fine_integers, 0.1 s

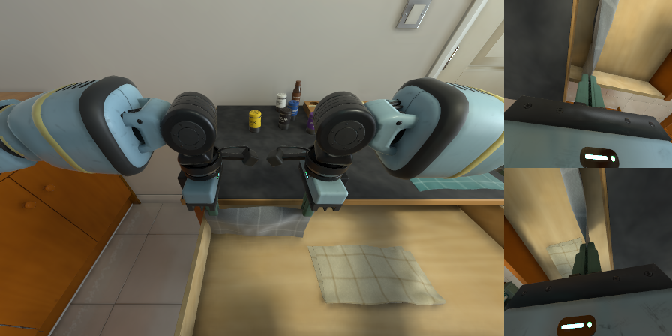R 454 -123 867, 0 0 -100, 100 1 0, 2. L 455 87 866, 0 1 -100, -100 0 0, 2. Base. Head 0 42. Camera 236 0 1187, 74 0 -67, 0 -100 0
45365,-12341,86700,-22094,-22288,34,233,45514,8745,86603,-22225,22138,124,230,0,0,0,25,7334

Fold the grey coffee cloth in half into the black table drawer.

43636,-12318,85061,-22096,-22268,24,88,43790,8678,84999,-22225,22140,124,137,-3,-16,0,33,7332
